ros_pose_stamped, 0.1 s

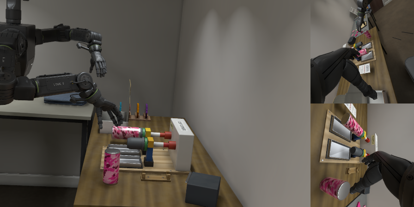R 477 -355 208, 29 -39 -87, 75 66 -5, 79, tips 12 -7 104, 18 85 106, 3 85 105, -10 85 102, -23 85 88. L 422 140 330, -4 0 -100, -34 94 1, 81, tips 12 21 98, 18 -99 98, 3 -100 100, -11 -100 96, -23 -96 80. Base. Camera 375 -1784 624, 19 96 -22, 98 -17 9
right_pose: {position: {x: 0.4770, y: -0.3550, z: 0.2079}, orientation: {x: 0.396, y: 0.883, z: -0.124, w: 0.218}}
right_gripper: {position: 0.0791}
right_thumb: {thumb_x: 0.0121, thumb_y: -0.0068, thumb_z: 0.1042}
right_index: {index_x: 0.0177, index_y: 0.0847, index_z: 0.1057}
right_middle: {middle_x: 0.0035, middle_y: 0.0851, middle_z: 0.1052}
right_ring: {ring_x: -0.0102, ring_y: 0.0850, ring_z: 0.1021}
right_little: {little_x: -0.0233, little_y: 0.0845, little_z: 0.0876}
left_pose: {position: {x: 0.4222, y: 0.1400, z: 0.3302}, orientation: {x: 0.173, y: -0.985, z: -0.001, w: 0.019}}
left_gripper: {position: 0.0806}
left_thumb: {thumb_x: 0.0123, thumb_y: 0.0211, thumb_z: 0.0981}
left_index: {index_x: 0.0176, index_y: -0.0993, index_z: 0.0981}
left_middle: {middle_x: 0.0029, middle_y: -0.1000, middle_z: 0.0998}
left_ring: {ring_x: -0.0107, ring_y: -0.1003, ring_z: 0.0962}
left_little: {little_x: -0.0233, little_y: -0.0961, little_z: 0.0796}
base: {forward: 0.0000, left: 0.0000, turn_left: 0.000}

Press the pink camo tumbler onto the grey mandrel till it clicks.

right_pose: {position: {x: 0.4799, y: -0.3716, z: 0.2135}, orientation: {x: 0.474, y: 0.859, z: -0.095, w: 0.169}}
right_thumb: {thumb_x: 0.0122, thumb_y: -0.0066, thumb_z: 0.1043}
right_index: {index_x: 0.0178, index_y: 0.0847, index_z: 0.1058}
right_middle: {middle_x: 0.0035, middle_y: 0.0849, middle_z: 0.1052}
right_ring: {ring_x: -0.0102, ring_y: 0.0852, ring_z: 0.1020}
right_little: {little_x: -0.0234, little_y: 0.0842, little_z: 0.0877}
left_pose: {position: {x: 0.4222, y: 0.1399, z: 0.3303}, orientation: {x: 0.173, y: -0.985, z: -0.001, w: 0.019}}
left_thumb: {thumb_x: 0.0122, thumb_y: 0.0212, thumb_z: 0.0981}
left_index: {index_x: 0.0176, index_y: -0.0995, index_z: 0.0978}
left_middle: {middle_x: 0.0029, middle_y: -0.0996, middle_z: 0.0996}
left_ring: {ring_x: -0.0107, ring_y: -0.1004, ring_z: 0.0963}
left_little: {little_x: -0.0241, little_y: -0.0966, little_z: 0.0791}
base: {forward: -0.0001, left: 0.0000, turn_left: 0.000}
